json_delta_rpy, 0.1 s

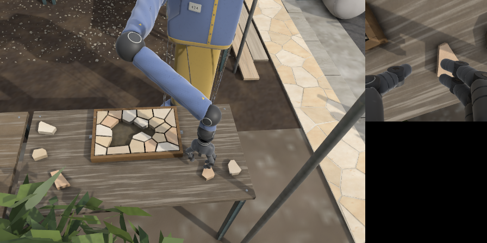R 815 86 85, -2 2 -100, 21 98 1, 50, tips 0 -38 177, 15 35 179, -15 36 179. Base. Camera 1591 -15 1369, -62 -1 -79, -12 99 9

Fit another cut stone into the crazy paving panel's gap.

{"arm": {"grip": 0.64, "thumb": {"thumb_x": 0.0, "thumb_y": -7.4, "thumb_z": -0.9}, "index": {"index_x": 0.0, "index_y": 8.8, "index_z": -0.9}, "middle": {"middle_x": 0.0, "middle_y": 8.5, "middle_z": -0.8}}}
